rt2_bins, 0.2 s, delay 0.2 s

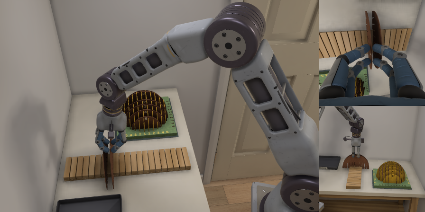R 881 -101 111, 13 5 -99, 93 33 14, 4, tips 18 -11 147, 18 9 146, -18 9 146, -18 -10 147. Base. Camera 566 536 854, 17 -75 -64, -97 -23 0

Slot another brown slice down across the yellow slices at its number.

0 128 128 128 128 128 128 255 128 130 128 128 126 128 128 126 128 128 131 129 128 128 128
